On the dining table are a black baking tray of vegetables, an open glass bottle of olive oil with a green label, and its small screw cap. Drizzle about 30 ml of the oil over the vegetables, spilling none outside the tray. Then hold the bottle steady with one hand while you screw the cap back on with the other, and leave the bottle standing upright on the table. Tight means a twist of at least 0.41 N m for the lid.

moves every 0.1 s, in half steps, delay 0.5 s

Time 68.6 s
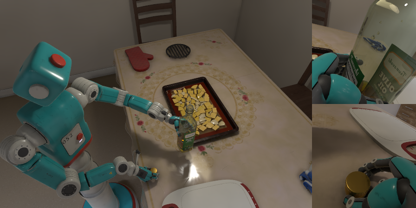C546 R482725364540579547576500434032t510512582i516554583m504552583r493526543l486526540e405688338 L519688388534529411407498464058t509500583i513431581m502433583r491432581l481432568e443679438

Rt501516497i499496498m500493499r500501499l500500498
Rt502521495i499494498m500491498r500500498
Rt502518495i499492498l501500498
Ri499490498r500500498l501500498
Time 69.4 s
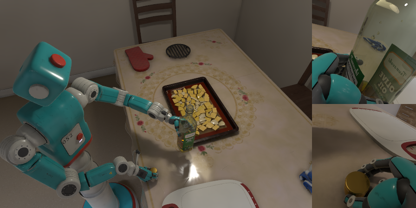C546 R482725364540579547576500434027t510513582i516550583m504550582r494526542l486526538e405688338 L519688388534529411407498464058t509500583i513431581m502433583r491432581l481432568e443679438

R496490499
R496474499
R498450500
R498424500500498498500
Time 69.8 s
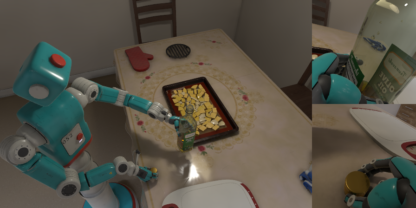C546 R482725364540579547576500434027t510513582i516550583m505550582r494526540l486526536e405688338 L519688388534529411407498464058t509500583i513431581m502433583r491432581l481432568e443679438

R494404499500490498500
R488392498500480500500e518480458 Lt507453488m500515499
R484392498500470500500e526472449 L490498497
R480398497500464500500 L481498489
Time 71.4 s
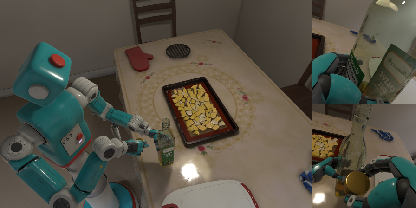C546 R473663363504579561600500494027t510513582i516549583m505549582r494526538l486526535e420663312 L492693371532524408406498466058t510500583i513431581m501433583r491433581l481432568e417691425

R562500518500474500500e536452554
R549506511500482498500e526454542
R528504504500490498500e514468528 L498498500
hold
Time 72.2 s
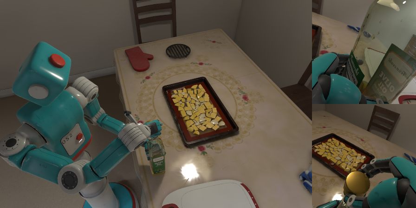C546 R488648367476579557592500539027t511513582i516549583m504549582r494527537l486527534e433642325 L487699368531522408405498467058t510500583i513431581m502433583r491433581l481432568e413691423

hold
hold
R494500499
hold
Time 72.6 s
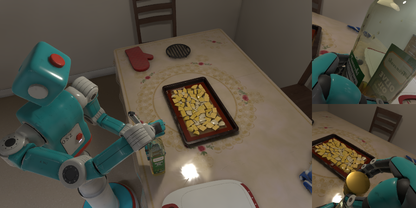C546 R488648368476579557592500539027t511513582i516549583m504549582r494527537l486527534e433642325 L487699368531522408405498467058t510500583i513431581m502433583r491433581l481432568e413691423

hold
hold
Rt500517495m500492497r500501500l500501499
L498500500
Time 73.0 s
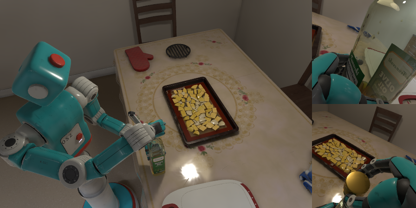C546 R488649368476579557592500539027t511513582i516549583m504549582r494527537l486527534e433642325 L487699368531522408405498467058t510500583i513431581m502433583r491433581l481432568e413691423

hold
L498502500
hold
hold
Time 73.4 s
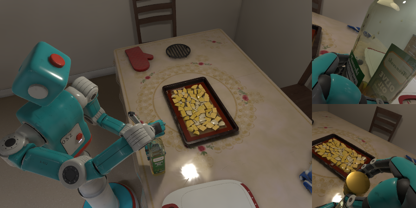C546 R488649367476579557592500539027t511513582i516549583m504549582r494527537l486527534e433642325 L487699368531522408405498467058t510500583i513431581m502433583r491433581l481432568e413691423

Lt502453489r501505501
hold
hold
hold
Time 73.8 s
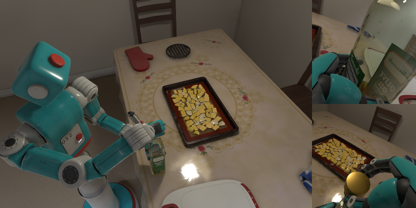C546 R488649367476579557592500539027t510513582i516549583m504549582r494528537l486528533e433642325 L487699368531522408405498467058t511500583i514431581m502433583r492433581l481432568e413691423

hold
hold
hold
hold
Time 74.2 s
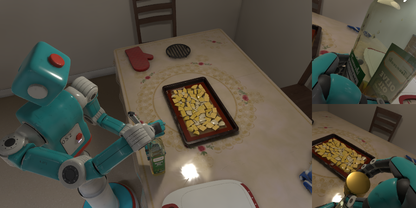C546 R488649367476579557592500539027t510513582i516549583m504549582r494528537l486528533e433642325 L487699368531522408405498467058t511500583i514431581m502433583r492433581l481432568e413691423

hold
Rt502517496r499501499
hold
hold
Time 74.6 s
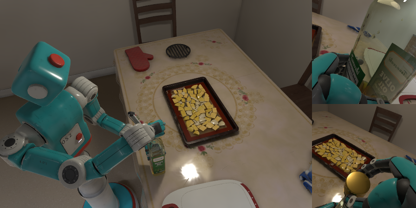C546 R488649367476579557592500539027t510513582i516549583m504549582r494528537l486528533e433642325 L487699368531522408405498467058t511500583i514431581m502433583r492433581l481432568e413691423

hold
hold
hold
hold
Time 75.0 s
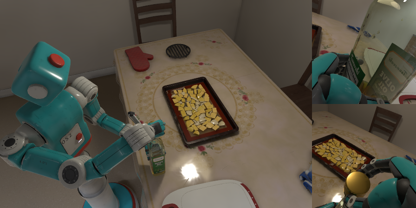C546 R488649367476579557592500539027t510513582i516549583m504549582r493528537l486528533e433642325 L487699368531522408405498467058t511500583i514431581m502433583r492433581l481432568e413691423

hold
hold
hold
R496506499
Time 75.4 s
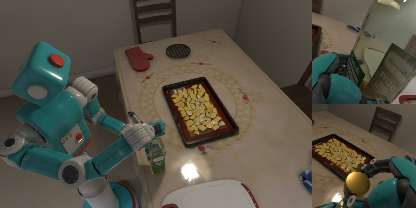C546 R488649367476579557592500539027t510512582i516549583m504549582r493529537l486528533e433642325 L487699368531522408405498467058t511500583i514431581m502433583r492433581l481432568e413691423

R496512501
R496516501e497504493
R496514499e497500491 Lt501453488i499528502m501515499
R496508499
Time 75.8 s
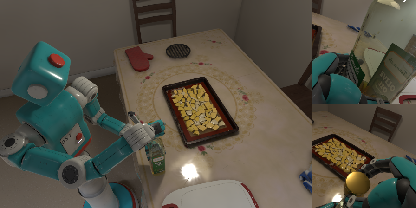C546 R488649367476579557592500539027t510512582i516549583m504549582r493529537l486528533e433642325 L487699368531522408405498467058t511500583i514431581m502433583r492433581l481432568e413691423

hold
hold
hold
hold
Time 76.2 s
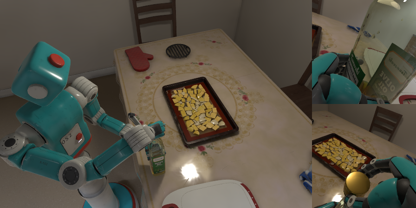C546 R488651368476579557592500539027t510512582i516549583m504549582r493529537l486528533e433643324 L487699368531522408405498467058t511500583i514431581m502433583r492433581l481432568e413691423

R496500499
R496502499
hold
R496502499
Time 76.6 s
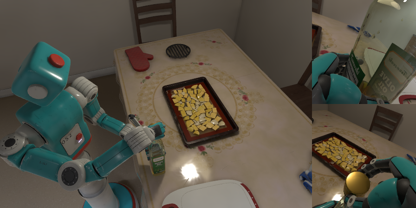C546 R488652368476579557592500539027t510512582i516549583m504549582r493529537l486528533e433643324 L487699368531522408405498467058t510500583i514431581m503433583r492433581l481432568e413691423

R496502499
R498504500
hold
R496502501
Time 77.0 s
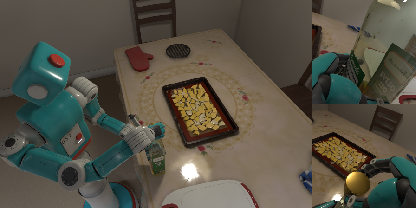C546 R488652368476579557592500539027t510512582i516549583m504549582r493529537l486528533e433644324 L487699368531522408405498467058t510500583i514431581m503433583r492433581l481432568e413691423

R496502501
R496504499
hold
hold
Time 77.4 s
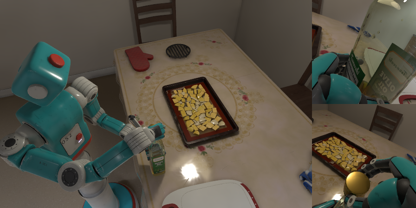C546 R488653368476579557592500539027t510512582i516549583m504549582r493529537l486528533e433644324 L487699368531522408405498467058t510500583i514431581m503433583r492433581l481432568e413691423

L498502500
hold
R496498501
hold
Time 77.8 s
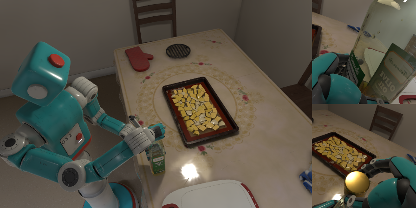C546 R488654368476579557592500539027t511512582i516549583m504548581r493529537l486528533e433645324 L487699368531522408405498467058t510500583i514431581m503433583r492432581l481432568e413691423

hold
R500496500
R500498500
R500500502
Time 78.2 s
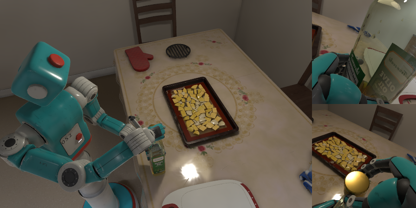C546 R488654368476579557592500539027t511512582i516549583m504548581r493529537l486528533e433645324 L487699368531522408405498467058t510500583i514431581m503433583r492432581l481432568e413691423

R498502502
R496502499
R496504499
hold
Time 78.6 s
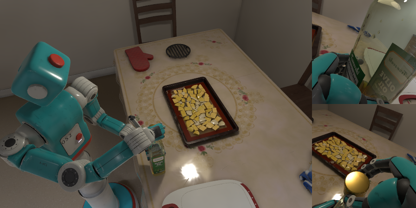C546 R488653368476579557592500539027t511512582i516549583m504548581r493529537l486528533e433644324 L487699368531522408405498467058t510500583i514431581m503433583r492432581l481432568e413691423

hold
R496502499t498518495i498491498m501493498
Lt503453488i498528502
R496502499
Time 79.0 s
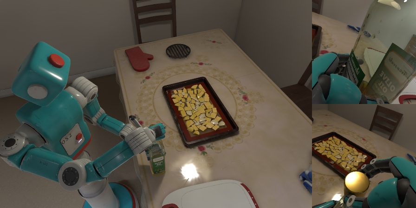C546 R488654368476579557592500539027t511512582i516549583m504548581r493529537l486528533e433645324 L487699368531522408405498467058t510500583i514431581m503433583r492432581l481432568e413691423

R498502500
R498502502
R496502501t503517496i500492499
hold
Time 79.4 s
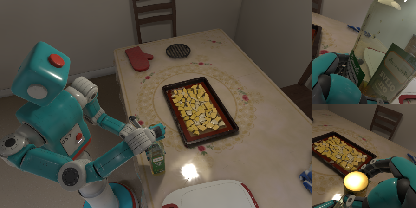C546 R488654368476579557592500539027t511512582i515549583m505548581r493529537l486528533e433645324 L487699368531522408405498467058t510500583i514431581m503433583r492432581l481432568e413691423

R496502499
R496502499
R496502499
R496502499
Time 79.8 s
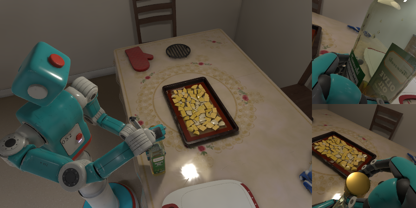C546 R488655368476579557592500539027t508512582i515549583m505549582r493529537l486528533e433645324 L487699368531522408405498467058t510500583i514431581m503433583r492432581l481432568e413691423

R498504500
hold
R496502501t503518496i499491498
R496502501
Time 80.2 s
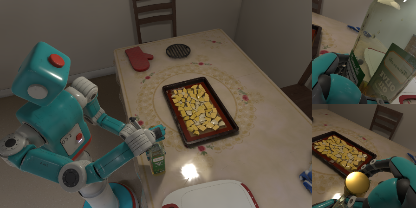C546 R488656368476579557592500539027t509512582i515549583m505549582r493529537l486528533e432646324 L487699368531522408405498467058t510500583i514431581m503433583r492432581l481432568e413691423

R496504499
hold
R496502499
R498504502
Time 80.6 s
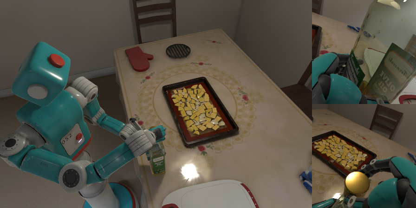C546 R488656368476579557592500539027t509512582i515549583m505549582r493529537l486528533e432646324 L487699368531522408405498467058t510500583i514431581m503433583r492432581l481432568e413691423

R498504502
hold
R498504500498500502500
hold
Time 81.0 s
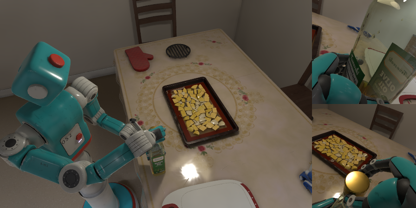C546 R488657368476579557592500539027t511512582i516549583m505549582r493529537l486528533e432646324 L487699368531522408405498467058t510500583i514431581m503433583r492432581l481432568e413691423

R496502501500498500500
R496502501
hold
R498498500
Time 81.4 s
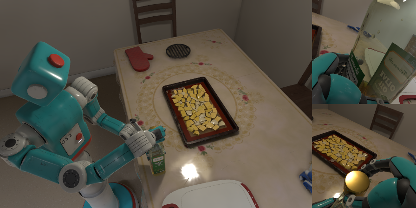C546 R488657368476579557592500539027t511512582i516549583m505549581r493529537l486528533e432646324 L487699368531522408405498467058t510500583i514431581m503433583r492432581l481432568e413691423

hold
hold
R496500501
hold
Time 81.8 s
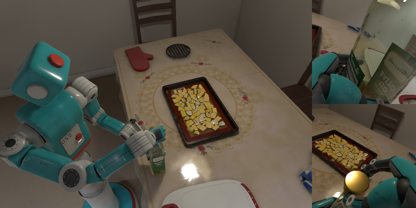C546 R488657367475579557592500540027t512512582i516549583m505549581r493529537l486528533e433646324 L487699368531522408405498467058t510500583i514431581m503433583r492432581l481432568e413691423

Rt500517495m499493499
hold
hold
hold
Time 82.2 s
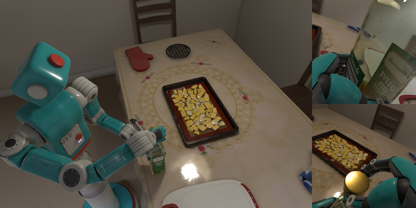C546 R488657367475579556592500540027t511512582i516549583m505549581r493529537l486528533e433646324 L487699368531522408405498467058t510500583i514431581m503433583r492432581l481432568e413691423

hold
hold
hold
hold
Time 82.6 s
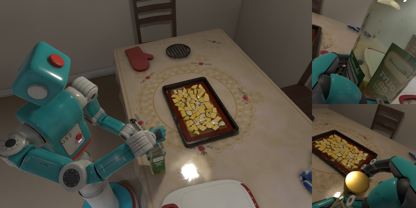C546 R488657367475579556592500540027t511512582i516549583m504549582r493529537l486528533e433646324 L487699368531522408405498467058t510500583i514431581m503433583r492432581l481432568e413691423

R496500501500508500500
R496500501500518498500e491502478
R494500501500528498500
R494502499500536500500
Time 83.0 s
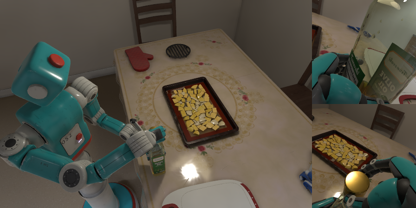C546 R488657367475579556592500540027t511512582i516549583m504549582r493529537l486528533e433646324 L487699368531522408405498467058t510500583i514431581m503433583r492432581l481432568e413691423

R494502501500540500500
R494500501500542500500 Li499527502r499505501
R494500501500542500500
R496500501500542500500
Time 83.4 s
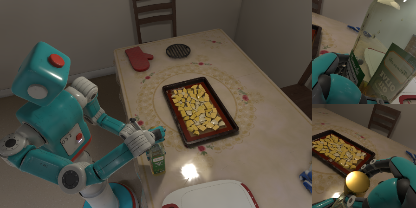C546 R488657368480579558595500532027t510512582i516549583m504549582r493529537l486528533e431647320 L487699368531522408405498467058t510500583i514431581m503433583r492432581l481432568e413691423

R496502501500540500500e497494493
R496502501500540500500
R496500501500542498500
R495500503500542498500
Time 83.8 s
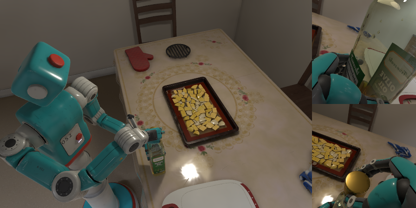C546 R488657367497579561600500505027t510512582i516549583m504549582r493529537l486528533e428647316 L487699368531522408405498467058t510500583i514431581m503433583r492432581l481432568e413691423

R495500503500542500500
R495502503500542500500
R495502503500540500500
R495500503500540500500
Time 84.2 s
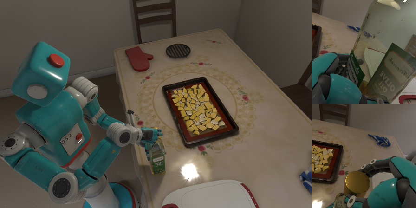C546 R488657367515579560597500476027t510512582i516549583m505549582r493529537l486528533e428646315 L487699368531522408405498467058t510500583i514431581m503433583r492432581l481432568e413691423

R495500503500542500500e514486526
R495502503498542500500e513470522
R495502503498542500500t503517496m500492497e514458526
R497500504500542500500e513460532
